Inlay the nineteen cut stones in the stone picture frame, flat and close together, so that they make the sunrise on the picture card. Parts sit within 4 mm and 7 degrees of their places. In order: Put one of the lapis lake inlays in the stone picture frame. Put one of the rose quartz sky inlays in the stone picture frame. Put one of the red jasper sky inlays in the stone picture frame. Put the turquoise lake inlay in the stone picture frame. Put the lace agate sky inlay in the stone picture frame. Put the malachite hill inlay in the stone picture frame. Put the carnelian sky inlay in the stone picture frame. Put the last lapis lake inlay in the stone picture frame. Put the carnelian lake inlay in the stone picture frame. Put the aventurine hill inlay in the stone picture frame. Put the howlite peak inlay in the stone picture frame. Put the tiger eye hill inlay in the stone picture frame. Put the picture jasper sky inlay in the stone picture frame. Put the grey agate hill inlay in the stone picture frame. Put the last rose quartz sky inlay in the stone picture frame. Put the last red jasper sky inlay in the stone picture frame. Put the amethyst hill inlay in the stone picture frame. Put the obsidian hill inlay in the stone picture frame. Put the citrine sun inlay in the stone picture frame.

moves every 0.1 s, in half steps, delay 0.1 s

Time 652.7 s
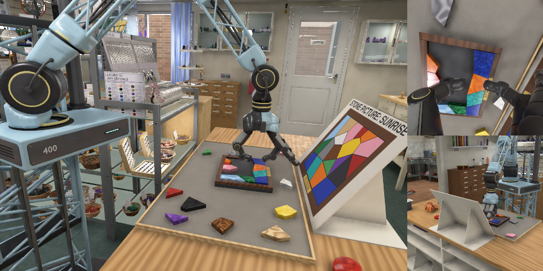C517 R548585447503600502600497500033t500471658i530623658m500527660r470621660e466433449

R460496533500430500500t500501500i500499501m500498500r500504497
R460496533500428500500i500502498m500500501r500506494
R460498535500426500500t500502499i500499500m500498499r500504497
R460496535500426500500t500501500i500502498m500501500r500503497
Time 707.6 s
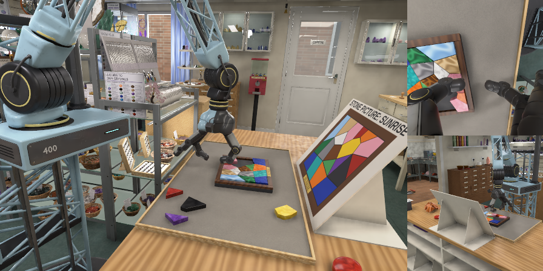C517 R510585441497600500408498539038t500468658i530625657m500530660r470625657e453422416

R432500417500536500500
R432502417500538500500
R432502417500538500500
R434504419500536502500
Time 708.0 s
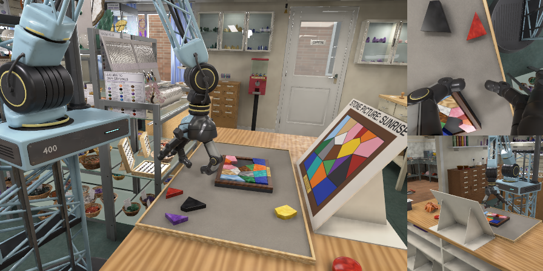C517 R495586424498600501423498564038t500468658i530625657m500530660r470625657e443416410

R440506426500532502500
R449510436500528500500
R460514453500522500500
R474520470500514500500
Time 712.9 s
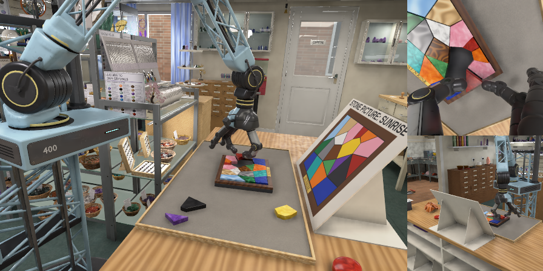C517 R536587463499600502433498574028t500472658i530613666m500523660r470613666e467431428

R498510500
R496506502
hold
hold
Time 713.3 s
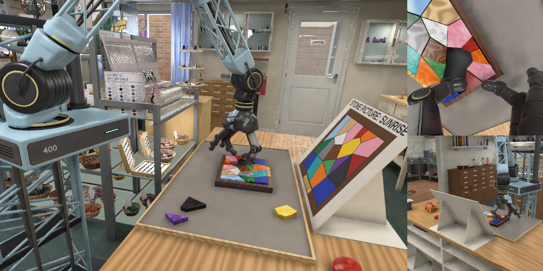C517 R535589463499600502433498574028t500472658i530613666m500523660r470613666e468432428

R498500500
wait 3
Rt500501500m500498499
Rt500499500m500499500
Rm500501500
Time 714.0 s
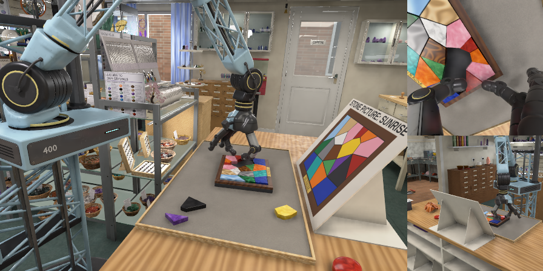C517 R535589463499600502433498574028t500472658i530613666m500523660r470613666e468432428

Rt500499500
Rt500498500i500503498m500504500r500503498
Ri500507495m500504500r500507495
Rt500499500i500509493r500509494
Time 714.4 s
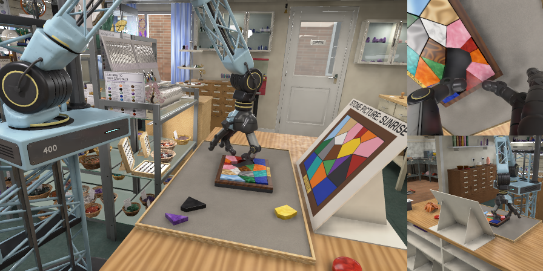C517 R535589463499600502433498574030t500471658i530614666m500524660r470614665e468432428

Ri500507494r500507494
Ri500505496r500505496
hold
Ri500502499
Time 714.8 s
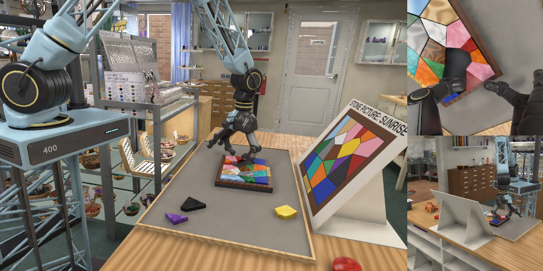C517 R535589463499600502433498574034t500470658i530623658m500527660r470623659e468432428

hold
hold
R498492494t500501500m500499500
R493486486500504500500t500502500i500499500m500497499r500498501
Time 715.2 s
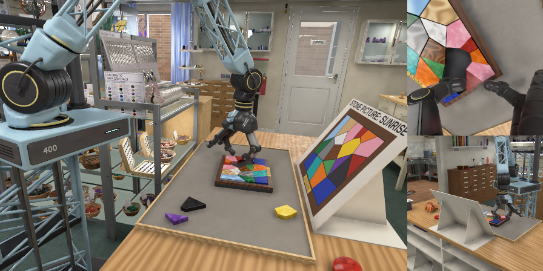C517 R535589463499600502433498574034t500470658i530623658m500527660r470624657e468432428

R481484465500510500500i500502498m500498500r500500499
R470488442500518500500i500502498m500498499r500501499
R456492417500526500500i500501499m500498499r500498502
R447494400500530500500t500499500i500504497m500499500r500501499
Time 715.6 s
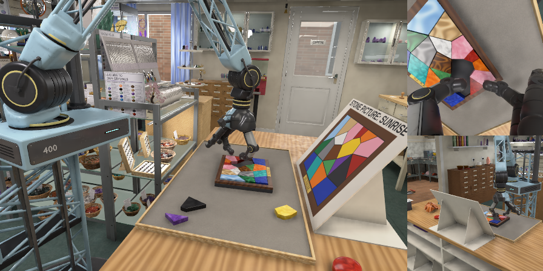C517 R531586456499600502438498579030t500472658i530621660m500525660r470624657e464428425

R442496392500532500500t500501500i500502498m500498500r500498502
R440496390500534502500i500504496m500501501r500502498e455472465
R440498388500534502500e455476467
R442500388500534500500i500502498e459478463
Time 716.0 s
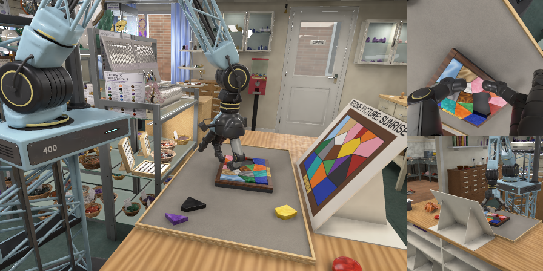C517 R519585434500600502459498591029t500472658i530623659m500524660r470623658e454422417

R442500388500534500500e461482463
R440500388500534502500
R440502390498534502500
R442502390498534502500
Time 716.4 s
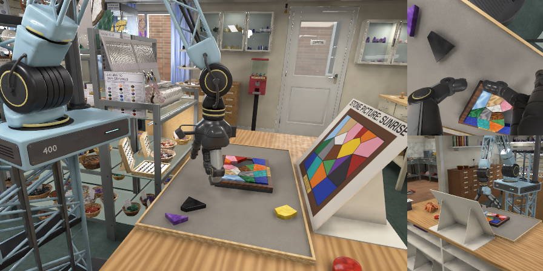C517 R506585410500600503483497599029t500472658i530624657m500525660r470624657e445418409

R442504392500532500500
R444506394500532500500
R449508407498528502500
R461512427498524502500
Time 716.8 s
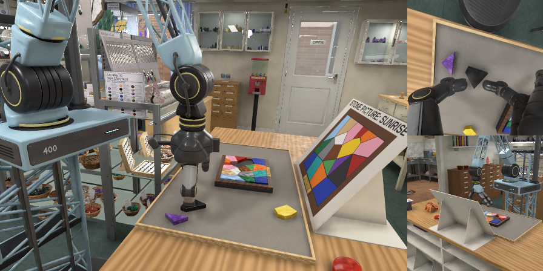C517 R494586387501600503508497600029t500472658i530624657m500525660r470624657e438416399

R472518448498516500500
R481522465498510500500
R491518483
R498512494
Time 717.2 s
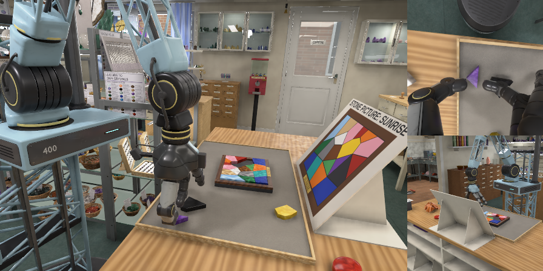C517 R487590375501600503521497598029t500472658i530624657m500525660r470624657e438417393

R500506500500500500500
hold
hold
hold
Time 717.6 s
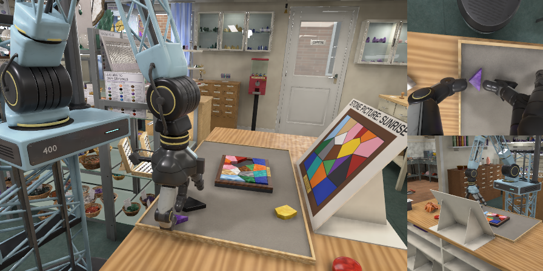C517 R487591374501600503522497598029t500472658i530624657m500525660r470624657e439418392

R498506500t500502500m500498500
R498510500t500505500m500495500
R500508500t500509500m500495500
Rt500504500m500495500
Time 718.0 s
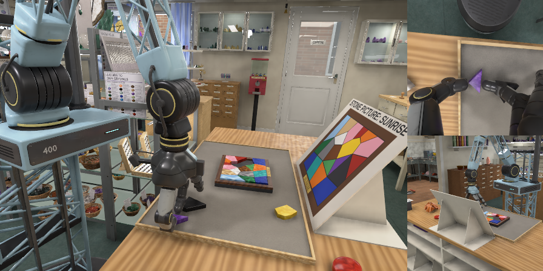C517 R486593374501600503522497598024t500475658i530624657m500522660r470624657e440419392

Rt500503500m500495500
Rt500498499m500499499
Rt500499499i500496504m500498499r500496504
R500502500t500501498i500494505m500497498r500495504
Rt500501499i500493506m500497499r500493506
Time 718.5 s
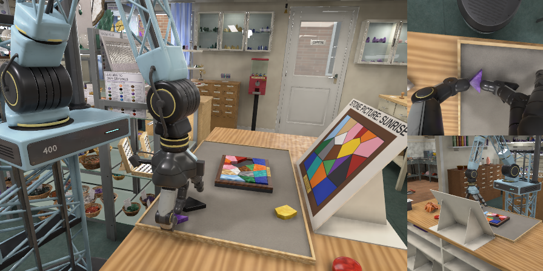C517 R486593374501600503522497598019t500477658i530624657m500519660r470624657e440419392

Rr500493505
R500498500i500495504r500494504
R500490500r500496503
R502480504
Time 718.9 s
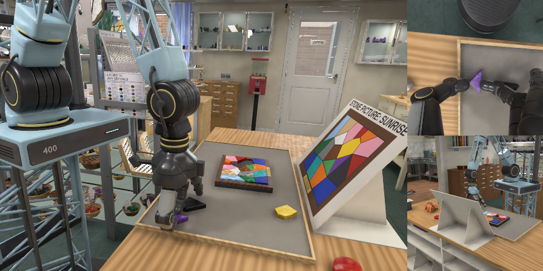C517 R486593374501600503522497598019t500477658i530617663m500519660r470615664e440419392

R511468517
R525460534500502500500
R543466561e502486554
R556476582500504500500e518494559
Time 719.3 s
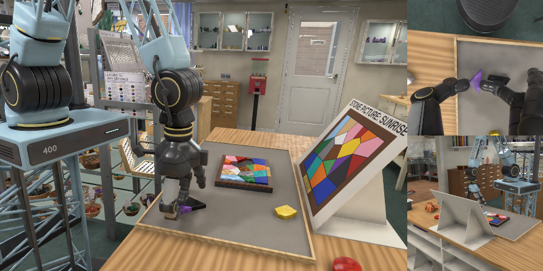C517 R489587378501600503522497597019t500477658i530614665m500519660r470614666e437416396

R565486594e526502552
R565492596500504502500e532508548
R565494598500504500500
R569496599500504500500
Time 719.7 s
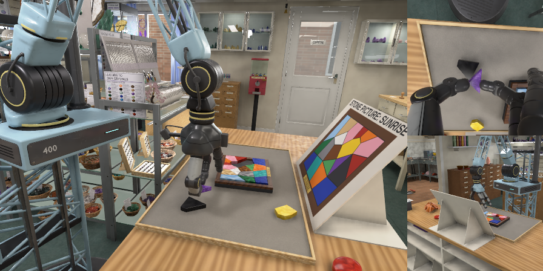C517 R502583397500600502525498597019t500477658i530614665m500519660r470614666e442416408

R569496597500504500500
R567500595502504500500
R567500597502504498500
R565500597500504498500
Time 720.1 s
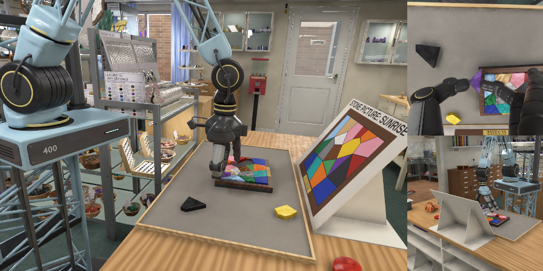C517 R517582417500600502528498596019t500477658i530614665m500519660r470614666e450419418

R565500596500504498500
R563502592502504500500
R556504578
R545506565500502498500e529522540
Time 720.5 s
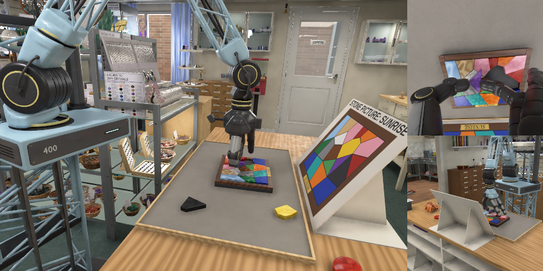C517 R531583438500600502531498595019t500477658i530614665m500519660r470614666e458424428

R534510550500502498500e523518534
R523510536
R513512515
R504510504
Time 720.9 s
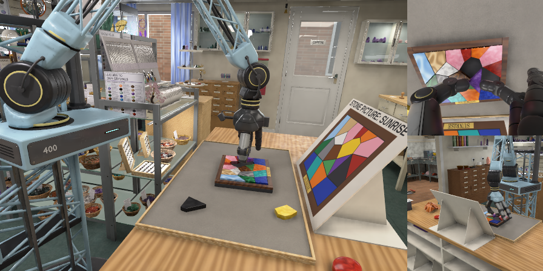C517 R539585449500600502532498595019t500477658i530614665m500519660r470614666e464429435

hold
hold
hold
R498502500
R498506498502500500500
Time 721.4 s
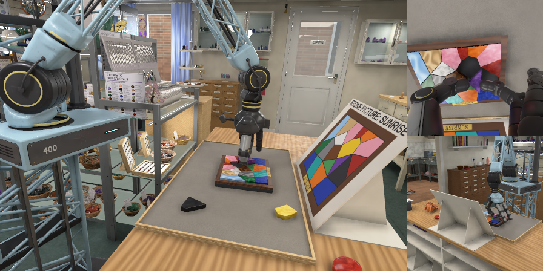C517 R540586450501600502532498595019t500477658i530614665m500519660r470614666e465429435

R500510498
R500510498
R500508500
R500506498
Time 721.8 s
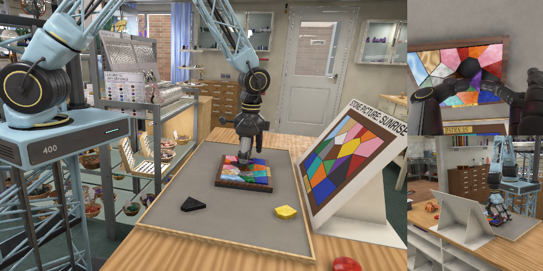C517 R540588449501600503532497595019t500477658i530614665m500519660r470614666e466430434

hold
hold
hold
Rt500501500m500498499
Rm500499500
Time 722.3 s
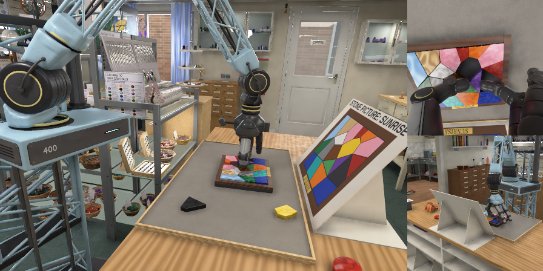C517 R540589449501600503532497595019t500477658i530614665m500519660r470614666e466431434

Rt500499500m500501500
hold
Rt500498500m500502500
Rt500498500i500504497m500503500r500504497
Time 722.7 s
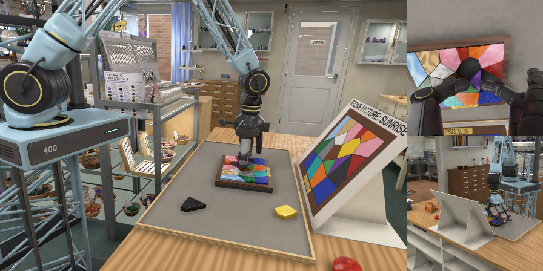C517 R540589449501600503532497595020t500476658i530614665m500519660r470614666e466431434

Rt500499500i500507494m500503500r500508494
Ri500508493r500509493
Ri500506495
Ri500504497r500504497
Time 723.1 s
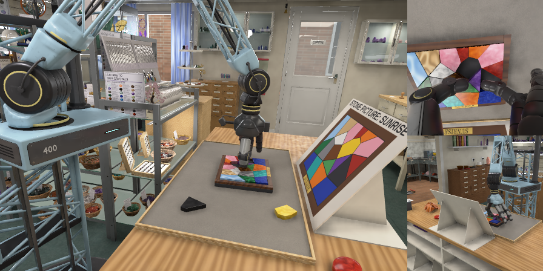C517 R540589449501600503532497595024t500475658i530620661m500522660r470620661e466431434

Ri500502498
Ri500501499
hold
R500500498t500499500i500504496m500502500
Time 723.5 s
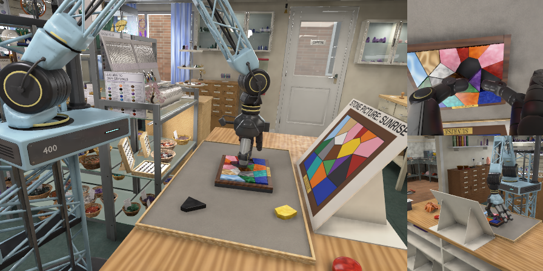C517 R540589449501600503532497595025t500475658i530622659m500523660r470624657e466431434

R498492494t500495500m500505500
R491486487t500492500m500508500
R476484468500502500500t500490500m500510500
R462488447500506500500t500492500
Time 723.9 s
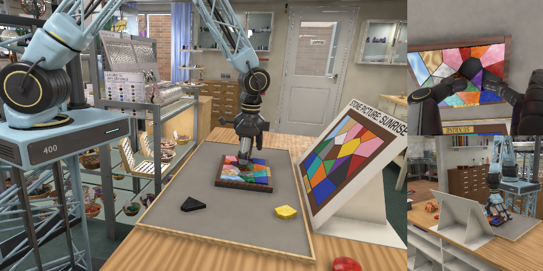C517 R539587448501600503532497595033t500471658i530622660m500527660r470624657e465430433

R448490424500508500500t500495501
R435494408502510500500t500497501
R428496399502512500500t500499500
R426498395500512500500r500500499
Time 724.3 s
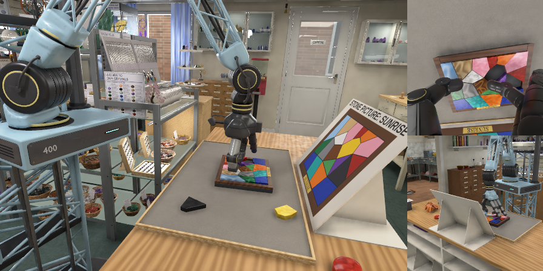C517 R528585433501600503538497593047t500464658i530622660m500534660r470624657e458424425

R426500397500512502500e461478459
R428502397500512502500r500501499e463482459
R428504397500510500500e465484454
R431506401500510500500
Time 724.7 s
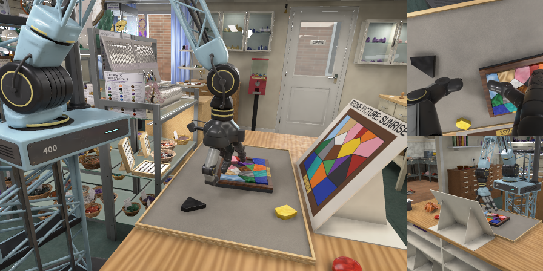C517 R513585411502600504546496589048t500464658i530622660m500535660r470624657e449419415

R440508414500510500500
R451512429500508500500
R466520450500506500500
R478524470
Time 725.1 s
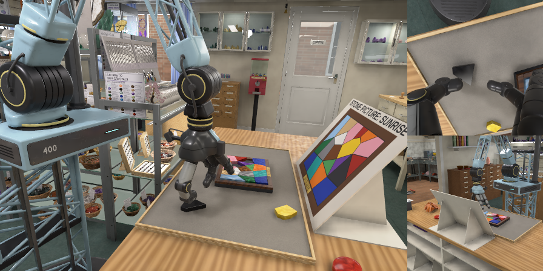C517 R499587393503600504551495586048t500464658i530622660m500535660r470625657e443417405

R491522487498502502500
R498514496
hold
hold
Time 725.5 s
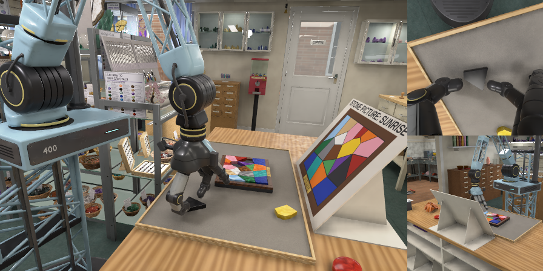C517 R496591389502600504553495585048t500464658i530622660m500535660r470625657e445419402

hold
R500506500t500503500i500503497m500497500
R500512500t500504500m500495500
hold
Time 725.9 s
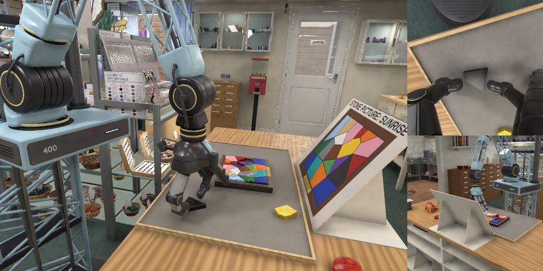C517 R496592389502600504553495585047t500464658i530622660m500534660r470625657e446419402

R500502500t500503500m500495500
Rt500501500m500499500
Rt500502500i500502498m500498499r500496503
Rt500502499i500499500r500493506
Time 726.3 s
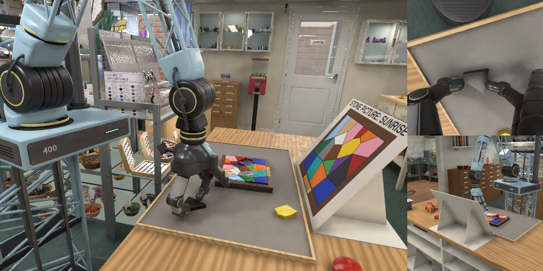C517 R496593389502600504553496585040t500467658i530621660m500530661r470625657e447420401

Rt500503499i500499501m500497499r500493506
R500498500r500494505
R500490500i500501499r500495504
R502480502500504500500
